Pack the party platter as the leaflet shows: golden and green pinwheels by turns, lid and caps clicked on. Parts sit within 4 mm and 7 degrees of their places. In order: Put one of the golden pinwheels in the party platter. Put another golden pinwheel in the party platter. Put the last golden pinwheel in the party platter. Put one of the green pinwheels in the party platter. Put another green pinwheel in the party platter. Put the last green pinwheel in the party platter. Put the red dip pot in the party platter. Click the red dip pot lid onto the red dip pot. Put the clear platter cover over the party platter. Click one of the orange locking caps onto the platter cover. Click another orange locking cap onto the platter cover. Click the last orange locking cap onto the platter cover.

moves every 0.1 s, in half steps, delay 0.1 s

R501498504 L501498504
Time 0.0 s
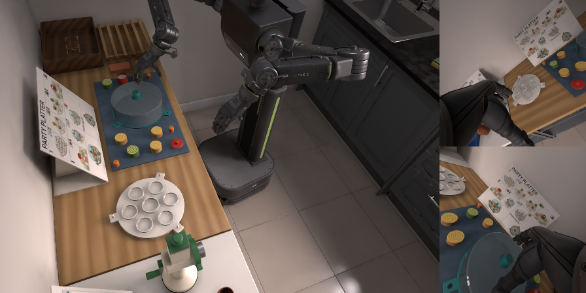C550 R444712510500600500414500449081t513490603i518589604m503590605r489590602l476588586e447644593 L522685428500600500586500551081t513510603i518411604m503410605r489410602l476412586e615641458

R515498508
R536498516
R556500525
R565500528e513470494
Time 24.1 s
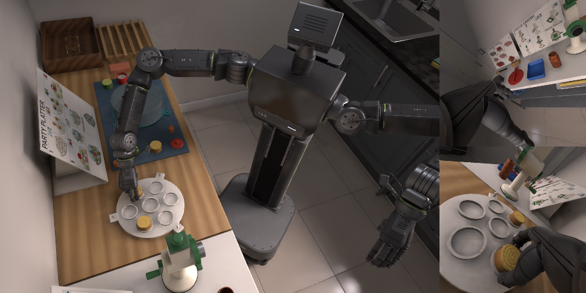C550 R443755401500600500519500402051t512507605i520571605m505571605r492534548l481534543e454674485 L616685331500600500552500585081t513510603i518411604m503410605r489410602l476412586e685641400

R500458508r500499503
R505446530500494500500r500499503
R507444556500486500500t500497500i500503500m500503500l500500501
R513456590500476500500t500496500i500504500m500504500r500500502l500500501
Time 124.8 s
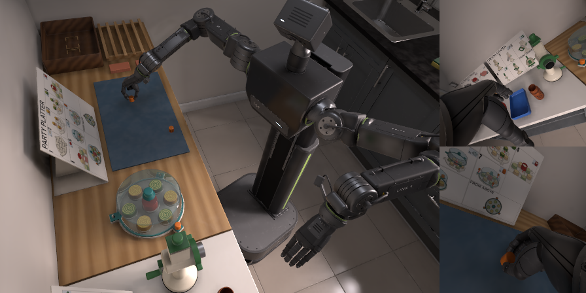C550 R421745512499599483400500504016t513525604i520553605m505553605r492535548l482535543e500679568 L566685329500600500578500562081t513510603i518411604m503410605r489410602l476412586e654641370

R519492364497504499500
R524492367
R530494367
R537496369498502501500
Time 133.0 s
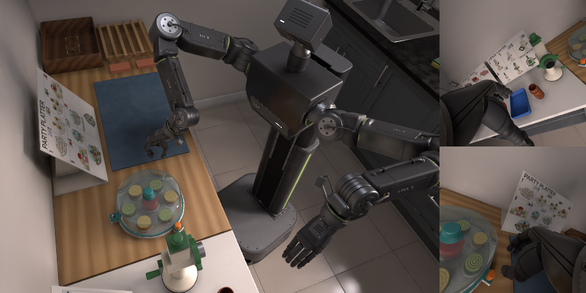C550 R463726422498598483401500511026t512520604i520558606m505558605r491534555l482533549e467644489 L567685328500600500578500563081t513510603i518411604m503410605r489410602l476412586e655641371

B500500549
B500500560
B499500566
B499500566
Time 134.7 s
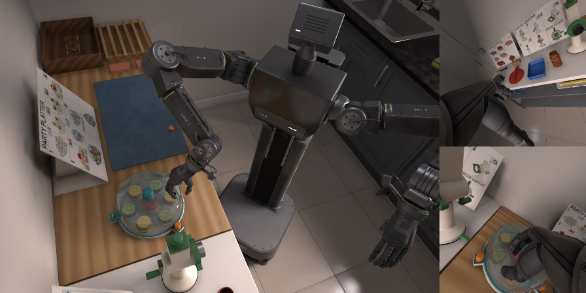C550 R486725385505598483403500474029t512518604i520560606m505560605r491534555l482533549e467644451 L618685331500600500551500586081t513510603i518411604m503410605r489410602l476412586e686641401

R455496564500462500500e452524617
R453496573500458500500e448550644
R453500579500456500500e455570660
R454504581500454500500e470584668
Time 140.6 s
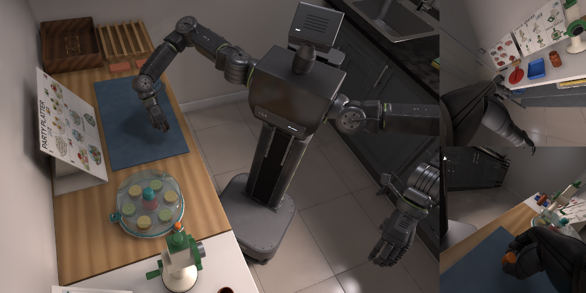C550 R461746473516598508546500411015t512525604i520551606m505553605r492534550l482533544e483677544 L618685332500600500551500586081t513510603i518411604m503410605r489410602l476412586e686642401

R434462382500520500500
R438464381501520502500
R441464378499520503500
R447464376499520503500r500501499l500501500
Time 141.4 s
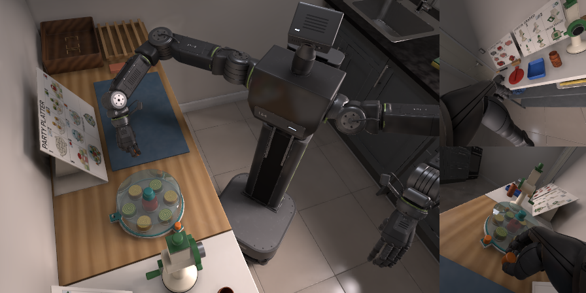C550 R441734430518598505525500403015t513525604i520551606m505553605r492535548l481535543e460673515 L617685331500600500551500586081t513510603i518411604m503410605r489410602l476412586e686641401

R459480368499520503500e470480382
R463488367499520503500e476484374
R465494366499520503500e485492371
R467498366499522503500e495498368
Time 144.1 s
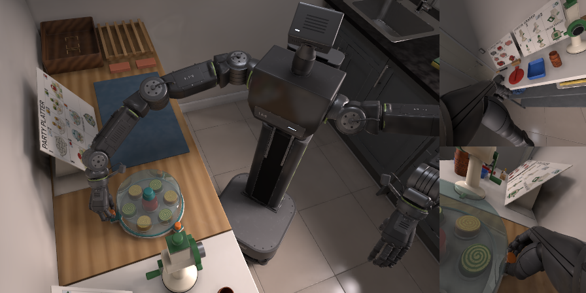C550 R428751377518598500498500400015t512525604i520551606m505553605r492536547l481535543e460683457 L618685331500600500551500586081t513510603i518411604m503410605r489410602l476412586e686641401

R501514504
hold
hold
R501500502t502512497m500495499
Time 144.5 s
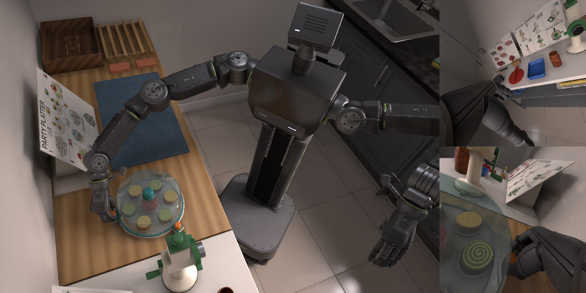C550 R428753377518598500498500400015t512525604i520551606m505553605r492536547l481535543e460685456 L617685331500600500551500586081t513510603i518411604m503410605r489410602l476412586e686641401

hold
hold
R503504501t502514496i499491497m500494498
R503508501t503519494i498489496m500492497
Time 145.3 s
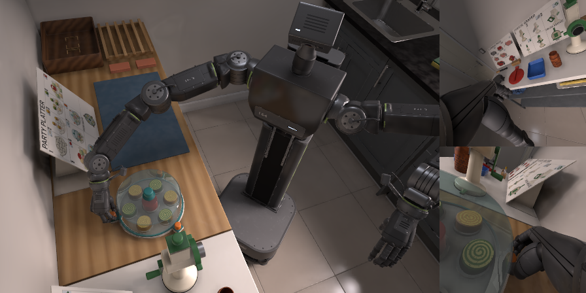C550 R428754377518598499498500400013t513526604i521550606m506552605r492536547l481535543e461686455 L618685331500600500551500586081t513510603i518411604m503410605r489410602l476412586e686641401

hold
R503510501t502520493i497489496m499490496
R503510503
R503512503
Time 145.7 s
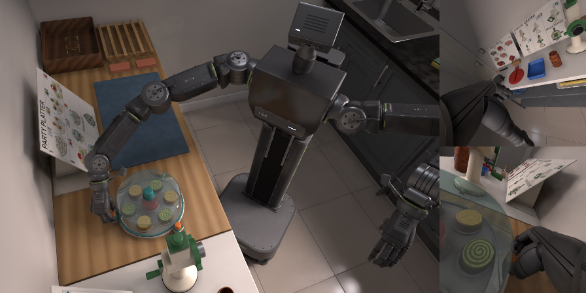C550 R428755377518598499498500400013t513526604i520549605m505552605r492536547l481535543e461687455 L618685331500600500551500586081t513510603i518411604m503410605r489410602l476412586e686641401

hold
hold
R501512504
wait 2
R501504504
R501498504
R501496504
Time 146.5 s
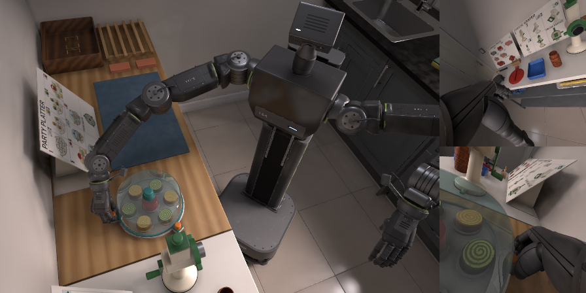C550 R428755377518598499498500400013t513526604i520549605m505552605r492536547l481535543e461687455 L618685331500600500551500586081t513510603i518411604m503410605r489410602l476412586e686641401

R501494504
Rt502521492m500491497
R501494504
hold
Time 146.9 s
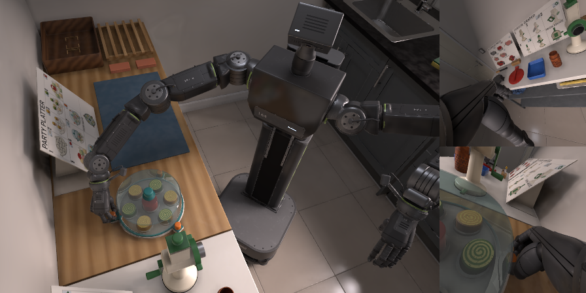C550 R428755377518598500498500400013t513525604i520549605m505552605r492536547l481535543e461686456 L617685331500600500551499586081t513510603i518411604m503410605r489410602l476412586e686641401

hold
R503496501t501511497i499495498m500495498
R503498501t500499500i500499500m500499500
Ri500501500m500501500
Rt500499500i500501500m500502500
Rt500499500i500502500m500502500
Rt500498500i500503500m500503500
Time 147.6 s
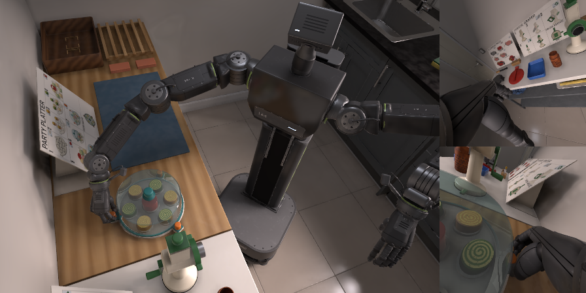C550 R428754377518598500498500400018t512523605i520552606m505554605r492536547l481535543e461686456 L618685331500600500551500586081t513510603i518411604m503410605r489410602l476412586e686641401

Rt500495500i500507500m500505500r500499503l501498502
Rt500497500m500503500l500499502
Rt500499500r500498506l500498504
R501496504r500500503l500500503
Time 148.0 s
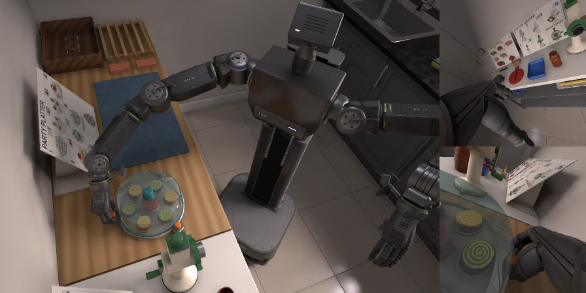C550 R428754377518598500498500400027t512519605i520558606m505559606r492535550l482534545e461686455 L618685331500600500551500586081t513510603i518411604m503410605r489410602l476412586e686641401

R501478504r500500503
R501456504r500500502l501500501
R501428504l500500501
R504408507l500500501
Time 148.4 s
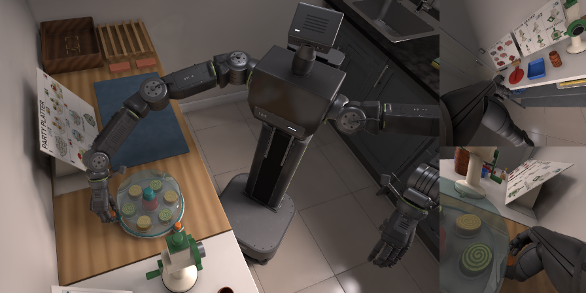C550 R428750377518598500498500400027t512520605i520559606m505559606r492534554l482534548e460684457 L617685331500600500551500586081t513510603i518411604m503410605r489410602l476412586e686641401

R515390516r500500501l500500501
R528382529t500498500i499502500m500502500l500500501e478424565 Le499502496
R546384547t500493500i499507500m500508500e481424588
R559394561t500489500i500511500m500512500r500499501e486434598
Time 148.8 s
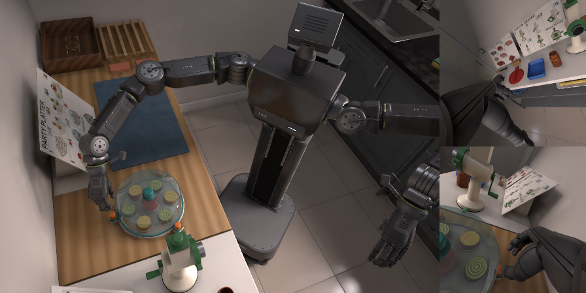C550 R431732380517599500498500400029t512519605i520560606m505560606r492534555l482533549e456674465 L617685331500600500551499586081t513510603i518411604m503410605r489410602l476412586e686641401

R565406568l501499501e493448599
R562418565e500460588
R554430554
R543444543
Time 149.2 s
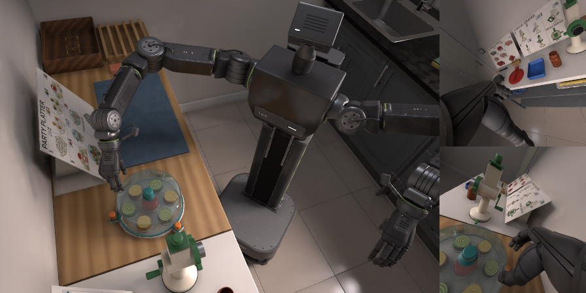C550 R441716390517599499497499400049t512509605i520570606m505571606r492533556l482533550e454663483 L618685331500600500551500586081t513510603i518411604m503410605r489410602l476412586e686641401

R528466529
hold
R506494506
hold
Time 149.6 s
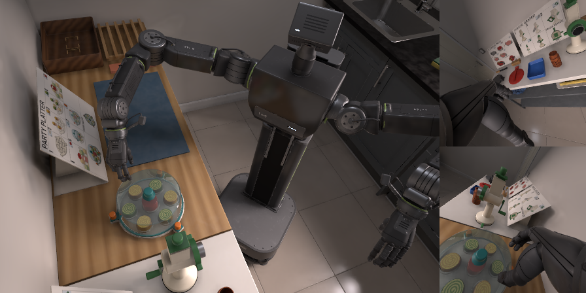C550 R445710395517598499498500400049t512509605i520570606m505571606r492533556l482533550e455661490 L618685331500600500551500586081t513510603i518411604m503410605r489410602l476412586e686642401

R501498502
hold
hold
hold
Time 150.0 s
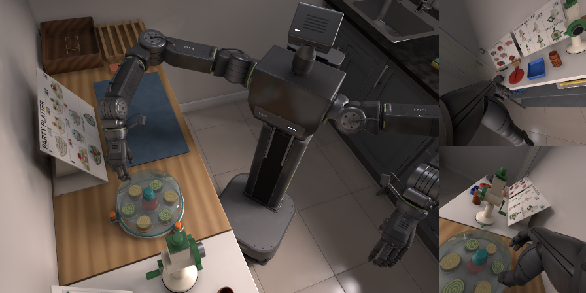C550 R445710395518598500498500400049t512509605i520570606m505571606r492533556l482533550e455661490 L617685331500600500551500586081t513510603i518411604m503410605r489410602l476412586e686641401

hold
hold
hold
hold
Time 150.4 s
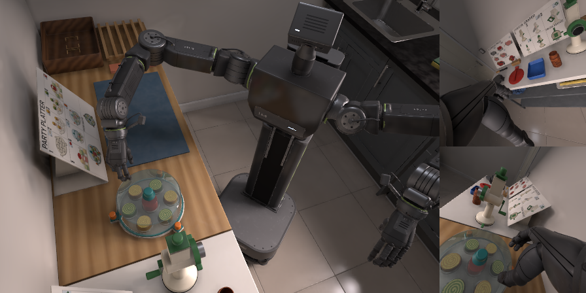C550 R445710395518598500498500400049t512509605i520570606m505571606r492533556l482533550e455661490 L617685331500600500551500586081t513510603i518411604m503410605r489410602l476412586e686641401

done
